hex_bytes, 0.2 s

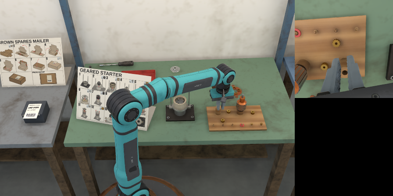R 295 1280 1272, -1 100 0, -99 0 -13, 13. Base. Camera 1391, -5 68 73, 100 7 0

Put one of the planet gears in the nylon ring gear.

82D7AF8D37FE7FC85FE1F800800800
